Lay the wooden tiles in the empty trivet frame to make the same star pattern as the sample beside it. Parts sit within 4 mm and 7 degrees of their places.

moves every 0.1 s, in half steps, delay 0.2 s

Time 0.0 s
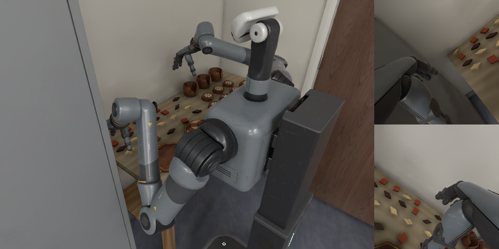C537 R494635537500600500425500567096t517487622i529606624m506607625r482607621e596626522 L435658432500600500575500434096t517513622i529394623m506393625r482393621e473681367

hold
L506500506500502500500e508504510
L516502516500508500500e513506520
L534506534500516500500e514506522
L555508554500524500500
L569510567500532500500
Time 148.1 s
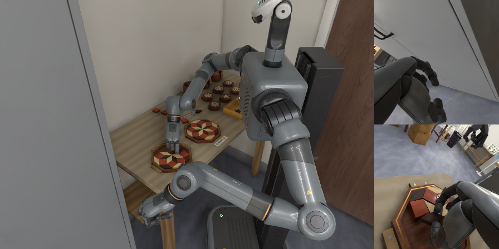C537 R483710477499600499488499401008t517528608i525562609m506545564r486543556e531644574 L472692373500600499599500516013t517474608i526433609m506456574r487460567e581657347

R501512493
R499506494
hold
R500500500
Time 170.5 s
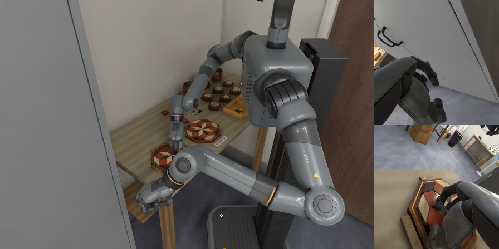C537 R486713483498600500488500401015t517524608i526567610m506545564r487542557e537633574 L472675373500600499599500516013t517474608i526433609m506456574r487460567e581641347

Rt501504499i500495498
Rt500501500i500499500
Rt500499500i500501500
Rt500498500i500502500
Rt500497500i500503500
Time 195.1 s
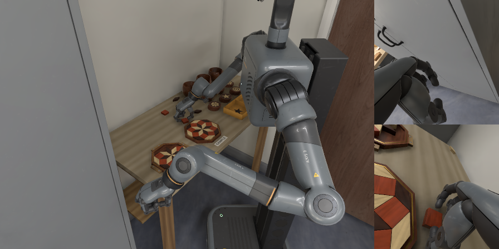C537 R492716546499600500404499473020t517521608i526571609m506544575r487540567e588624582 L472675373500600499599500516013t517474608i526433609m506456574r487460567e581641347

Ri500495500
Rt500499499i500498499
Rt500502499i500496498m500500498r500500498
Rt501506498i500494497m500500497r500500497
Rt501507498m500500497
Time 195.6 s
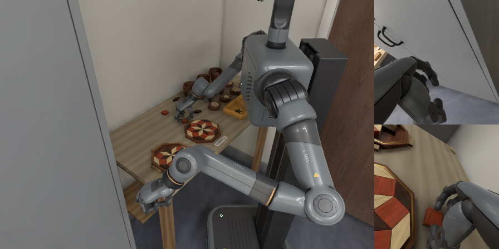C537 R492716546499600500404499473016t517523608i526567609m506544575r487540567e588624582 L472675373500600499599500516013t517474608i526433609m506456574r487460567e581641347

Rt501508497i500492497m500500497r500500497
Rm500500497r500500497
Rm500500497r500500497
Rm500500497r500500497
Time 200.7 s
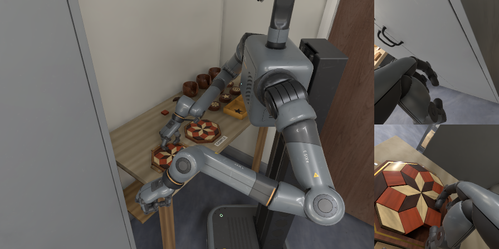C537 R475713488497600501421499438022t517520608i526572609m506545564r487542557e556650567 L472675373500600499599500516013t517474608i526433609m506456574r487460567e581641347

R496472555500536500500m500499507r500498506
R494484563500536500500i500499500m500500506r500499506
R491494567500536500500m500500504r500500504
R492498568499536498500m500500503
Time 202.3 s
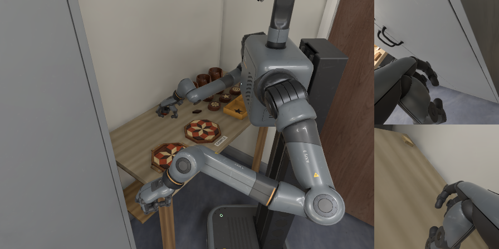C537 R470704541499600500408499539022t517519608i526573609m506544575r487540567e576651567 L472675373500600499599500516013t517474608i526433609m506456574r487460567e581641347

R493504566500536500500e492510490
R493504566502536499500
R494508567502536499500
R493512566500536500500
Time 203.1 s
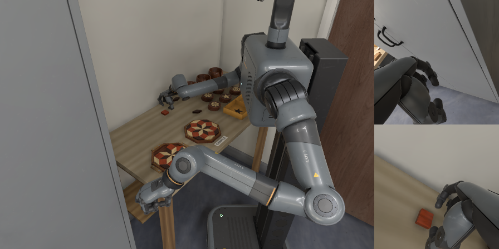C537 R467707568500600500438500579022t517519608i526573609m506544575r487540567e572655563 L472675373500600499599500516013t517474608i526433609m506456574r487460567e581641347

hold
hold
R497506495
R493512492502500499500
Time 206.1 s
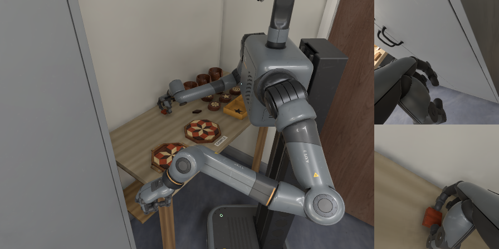C537 R465713568501600501440500580015t517524608i526567610m506544566r487540559e569657561 L472675373500600499599500516013t517474608i526433609m506456574r487460567e581641347

R503480409500472500500m500501499r500501499e499500498
R501492399500472500500e493504495
R500498397500472500500e488508491
R502500396499472498500
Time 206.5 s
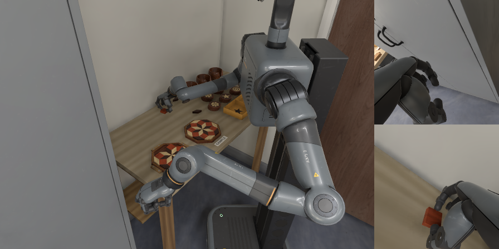C537 R465705551500600501426499567015t517524608i526567610m506544564r487542557e570656562 L472675373500600499599500516013t517474608i526433609m506456574r487460567e581641347

R502500396499472498500
R501500399500472500500
R501500399498472501500
R503500398497472499500e473512481
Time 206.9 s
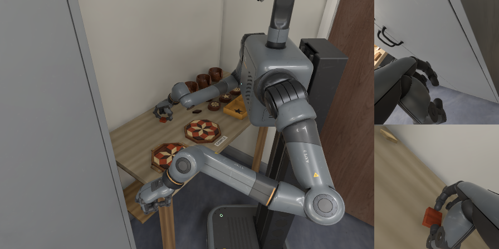C537 R465705528501600502413500550015t517524608i526567610m506545563r487542557e566659558 L472675373500600499599500516013t517474608i526433609m506456574r487460567e581641347

R503500398499472498500e468510479
R501504399500472500500e468512474
R501508399500474500500e467514470
R502514405498476501500
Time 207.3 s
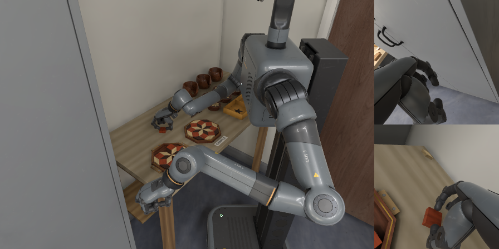C537 R466705506501600502405500531015t517524608i526567610m506545563r487542557e560662553 L472675373500600499599500516013t517474608i526433609m506456574r487460567e581641347

R502516417498476501500
R502516442499482498500
R502512467499490498500
R500506484
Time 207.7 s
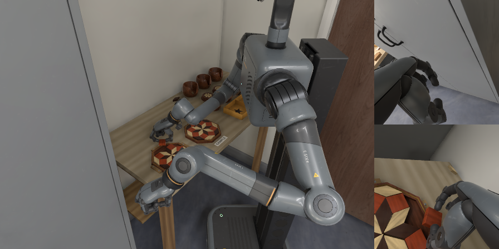C537 R466708487500600502401500513015t517524608i526567610m506545563r487542557e554664546 L472675373500600499599500516013t517474608i526433609m506456574r487460567e581641347

hold
R500500500498500501500
hold
hold
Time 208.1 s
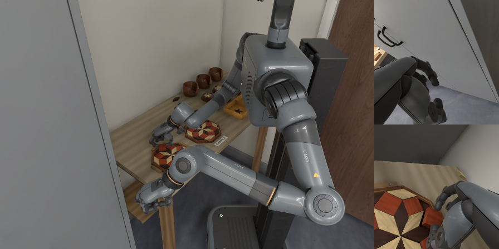C537 R466709483501600502401501510015t517524608i526567610m506545563r487542557e554665545 L472675373500600499599500516013t517474608i526433609m506456574r487460567e581641347

R497502504501500502500
R496506505
R497510504503500501500
R500512500
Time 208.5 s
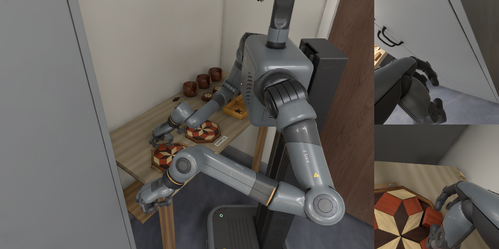C537 R466709484500600502400499510015t517524608i526567610m506545563r487542557e554665546 L472675373500600499599500516013t517474608i526433609m506456574r487460567e581641347

R504510495500500500500
R507508496
R505508497
R502510499
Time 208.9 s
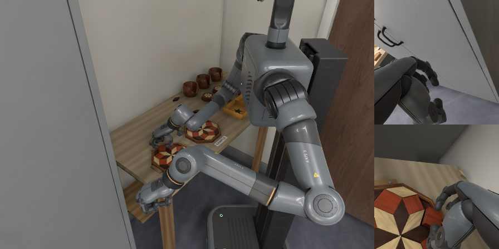C537 R466712484500600502400499510015t517524608i526567610m506545563r487542557e554665545 L472675373500600499599500516013t517474608i526433609m506456574r487460567e581641347

hold
R500502500
hold
hold
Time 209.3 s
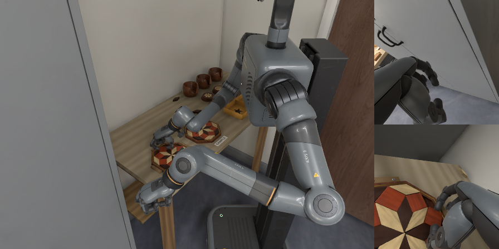C537 R466713483500600502400499510015t517524608i526567610m506545563r487542557e555665545 L472675373500600499599500516013t517474608i526433609m506456574r487460567e581641347

Rt500504499i499495498
Rt500501500i500499500
Rt500499500i500501500
Rt500498500i500502500
Rt500497500i500503500
Ri500504500m500499505r500499504
Rr500499505
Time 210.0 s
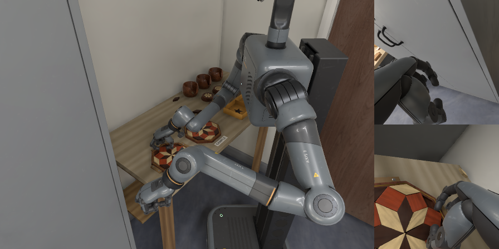C537 R466713483500600502400499510017t517522608i526568610m506545563r487542557e555665545 L472675373500600499599500516013t517474608i526433609m506456574r487460567e581641347

Rr500499504
hold
Rm500500501
hold
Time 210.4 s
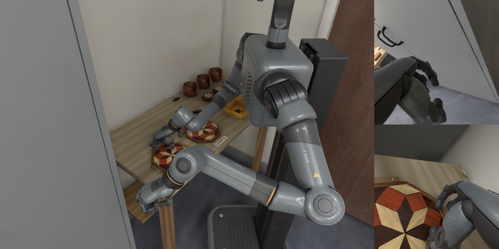C537 R466713483500600502400499510020t517521608i526572610m506544569r487541561e555665545 L472675373500600499599500516013t517474608i526433609m506456574r487460567e581641347

hold
R500488500500502500500t500501499i500498499m500500506r500499505
R502472504500504500500t501504499i500496498m500500505
R507458526500512500500t500503500i500497500m500500505r500500504e505494513
R515456551500520500500t500501500i500499500
R522470577500526500500t500503499i500497499m500500499r500501499
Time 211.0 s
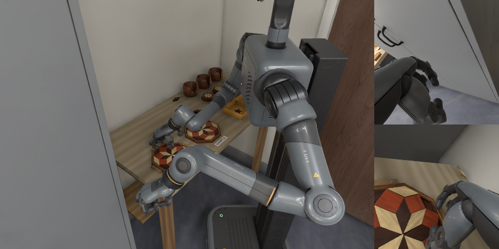C537 R467710484500600502401499511018t517522607i526570609m506543573r487540565e555665545 L472675373500600499599500516013t517474608i526433609m506456574r487460567e581641347

R532490594500528500500t500501500i500499500m500501500r500500501
R535498600500528500500t500501499i500497499m500500499r500500499
R537500601500528500500t500500501i500501501m500500501r500500501e562478539
R541500599500528500500e561474537
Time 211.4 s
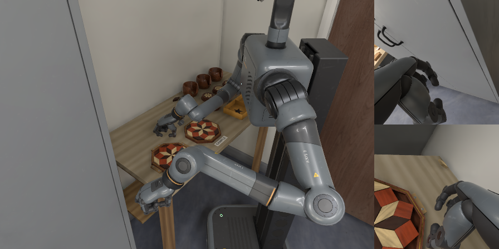C537 R471704499500600502404499529014t518525607i526567608m506544574r487541566e563663551 L472675373500600499599500516013t517474608i526433609m506456574r487460567e581641347

R544502597500528500500e565472530
R546502596502528499500e566472525
R549500594502530499500e566468521
R551500593500530500500e566466516
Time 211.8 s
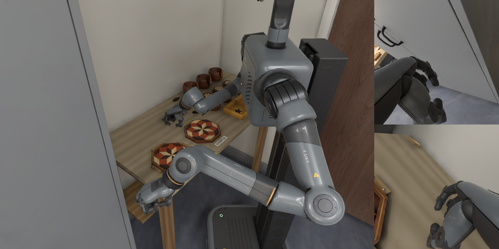C537 R481704523500600501414499550014t517525608i526568609m506544575r487541567e581656560 L472675373500600499599500516013t517474608i526433609m506456574r487460567e581641347

R553500592500528500500e567464513
R556500590500528500500e567462509
R558500589502528499500e564462504
R561502585502528499500e563462497
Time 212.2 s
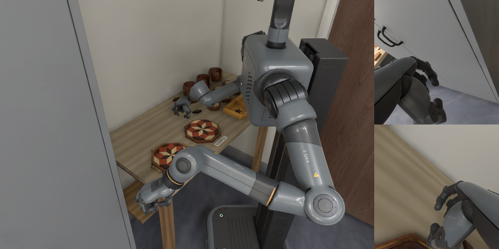C537 R493704543500600500427500568014t517525608i526568609m506544575r487541567e596648563 L472675373500600499599500516013t517474608i526433609m506456574r487460567e581641347

R563504584500528500500e560464492
R561510578500528500500e555468488
R556514568503524501500e544474485
R540512548503518501500
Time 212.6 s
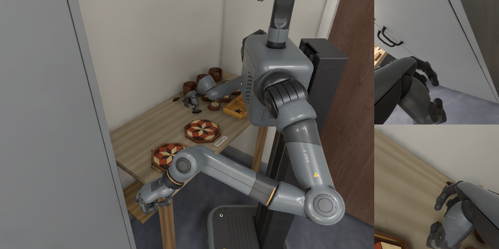C537 R506705562500600500442500582014t517525608i526568609m506544575r487541567e609640562 L472675373500600499599500516013t517474608i526433609m506456574r487460567e581641347

R525510529502512499500
R512506514
hold
R500500500500500500500
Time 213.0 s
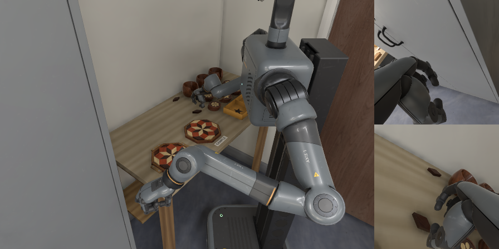C537 R514707571500600501452499588014t517525608i526568609m506544575r487541567e613637560 L472675373500600499599500516013t517474608i526433609m506456574r487460567e581641347

hold
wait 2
R495506496
R492516493
R490528494
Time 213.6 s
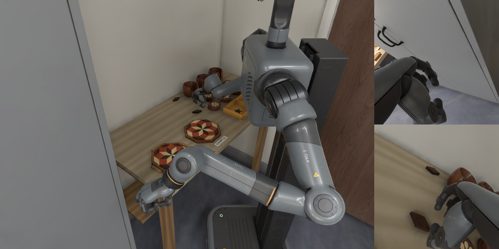C537 R514708571500600501453499588014t517525608i526568609m506544575r487541567e613638560 L472675373500600499599500516013t517474608i526433609m506456574r487460567e581641347

R492538493
R493534495
R498524496
R500510500
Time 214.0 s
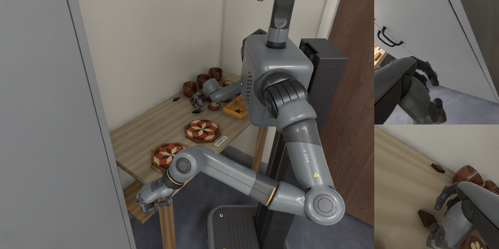C537 R512714570500600501453499588014t517525608i526568609m506544575r487541567e611641559 L472675373500600499599500516013t517474608i526433609m506456574r487460567e581641347

hold
hold
R500500500t500503500i500497500
Rt500505500i500495500e499496507
Ri500495500
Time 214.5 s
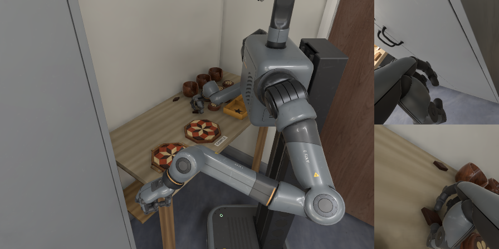C537 R512716570500600501453499588014t517525608i526568609m506544575r487541567e610642558 L472675373500600499599500516013t517474608i526433609m506456574r487460567e581641347

Ri500495500
Rt500497499i500499499
Rt500500498i500497498m500500499r500500499
Rt501502498i500497498m500500497r500500497
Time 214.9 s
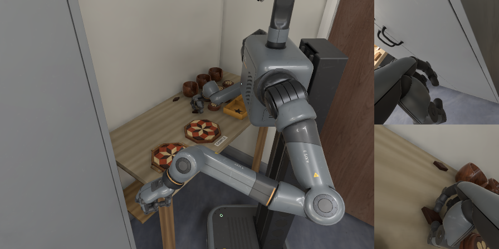C537 R512716570500600501453499588008t517529608i525563610m506544575r487541567e610642559 L472675373500600499599500516013t517474608i526433609m506456574r487460567e581641347

Rt501504499i500496499
Rt500505499i499495498m500500497r500500497
Rt500506498i499494497m500500497r500500497
Rt500507498i499493497m500500497r500500497
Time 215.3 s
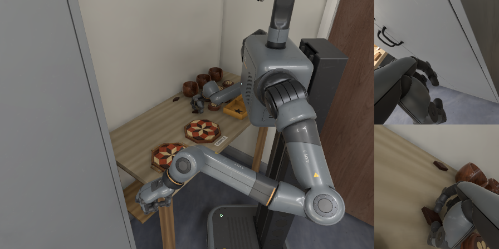C537 R512716570500600501453499588008t518528607i525562609m506544572r487541564e610642559 L472675373500600499599500516013t517474608i526433609m506456574r487460567e581641347

R500498500m500500497r500500497
R500488500t501508497i499492496m500500497r500500497
R498472496500498500500
R487454477500488500500m500500497r500501498
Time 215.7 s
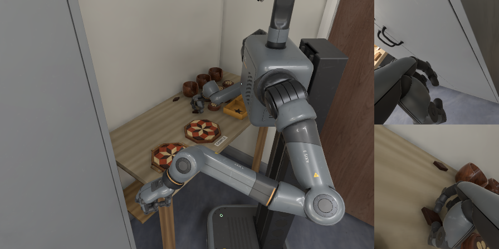C537 R512715570500600501453499588008t517528608i525562609m506544568r487541560e610642559 L472675373500600499599500516013t517474608i526433609m506456574r487460567e581641347

R473446455500480500500
R460460431500474500500e472504520
R447480413500472500500m500501498r500501499e452522517
R443494406500470500500
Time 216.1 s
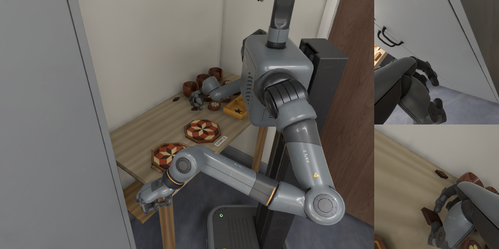C537 R508706563500600501444499583008t517528608i525562609m506544565r487542558e608641562 L472675373500600499599500516013t517474608i526433609m506456574r487460567e581641347

R442498404498470501500
R445500405498472501500
R445500405500472500500e430540493
R445500405499470498500e424538491
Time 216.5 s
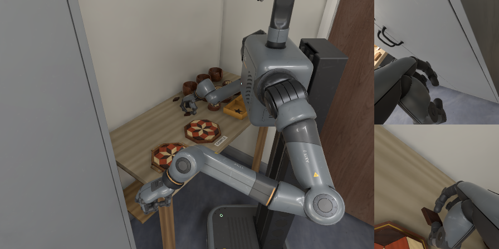C537 R496704542499600501427499568009t517528608i525562609m506545564r486542557e595649562 L472675373500600499599500516013t517474608i526433609m506456574r487460567e581641347

R443500406497470499500e425538484
R443500406498470501500e426536477
R444498403498472501500e424532474
R445498405498472501500
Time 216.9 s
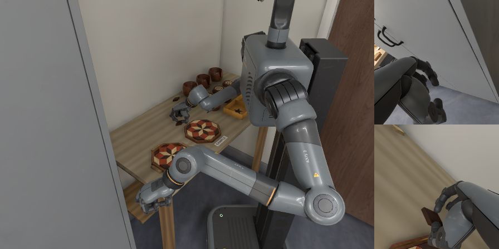C537 R484705522500600501414499551009t517528608i525562609m506545563r486542557e579658558 L472675373500600499599500516013t517474608i526433609m506456574r487460567e581641347

R445500405498470501500
R445502405500470500500
R446506406500472500500
R449512412498474501500e430506463
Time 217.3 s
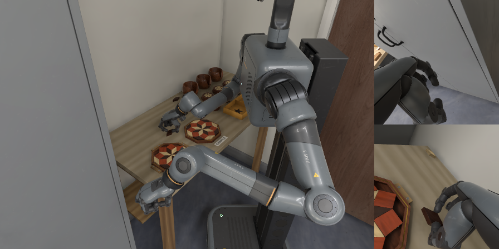C537 R472705501500600501405499531009t517528608i525562609m506545563r486542557e562663551 L472675373500600499599500516013t517474608i526433609m506456574r487460567e581641347

R454518420498474501500
R465518441498480501500
R479512466498490501500
R492506486498496501500
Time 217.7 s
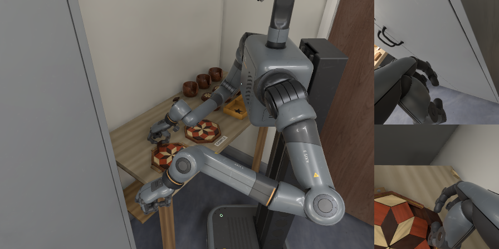C537 R462707484500600501401499514009t517528608i525562609m506545563r486542557e551664544 L472675373500600499599500516013t517474608i526433609m506456574r487460567e581641347

hold
hold
hold
R499504503497500499500
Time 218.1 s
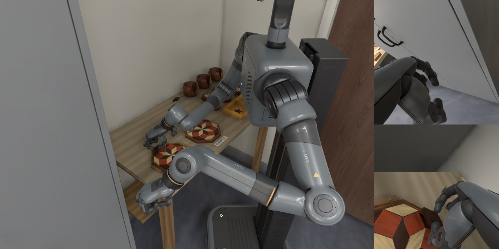C537 R459709479499600501400499509009t517528608i525562609m506545563r486542557e547664542 L472675373500600499599500516013t517474608i526433609m506456574r487460567e581641347

R497510504497502499500
R499512503497502499500
R500512500
R503510501
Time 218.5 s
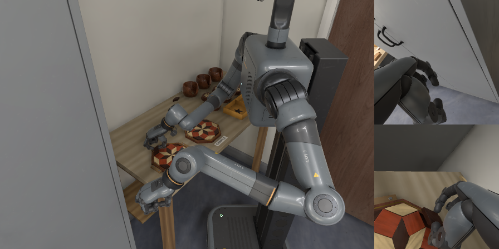C537 R459710480500600499400500510009t517528608i525562609m506545563r486542557e548665542 L472675373500600499599500516013t517474608i526433609m506456574r487460567e581641347

R504508500
R504508500
R502510499
R500508500
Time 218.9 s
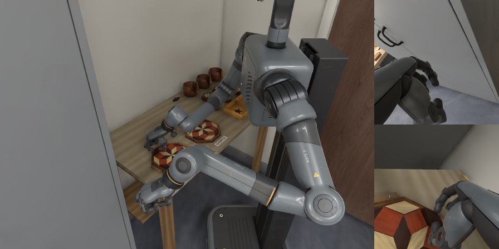C537 R459712480500600499400500509009t517528608i525562609m506545563r486542557e549665542 L472675373500600499599500516013t517474608i526433609m506456574r487460567e581641347

hold
hold
Rt501506498i499494498
Rt501502499i500498499
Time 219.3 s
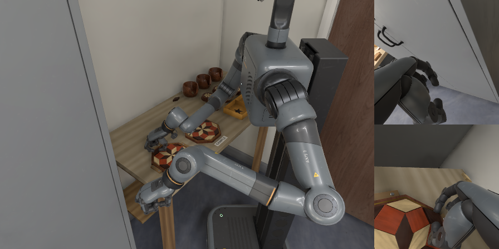C537 R459713480500600499400500510008t517528608i525562609m506545563r486542557e549665542 L472675373500600499599500516013t517474608i526433609m506456574r487460567e581641347

Rt500499500i500501500
Rt500498500i500502500
Rt499497500i500503500
Rt500497500i500503500
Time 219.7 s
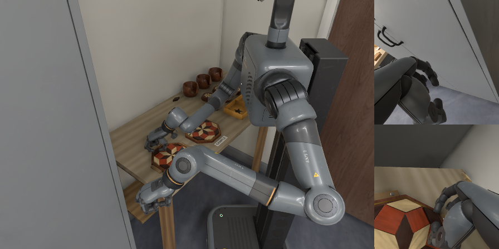C537 R459714480500600499400500510009t517528608i525562609m506545563r486542557e549665542 L472675373500600499599500516013t517474608i526433609m506456574r487460567e581641347

hold
hold
Rt500501500i500501500m500499505r500499504
Ri500501500m500499507r500499505
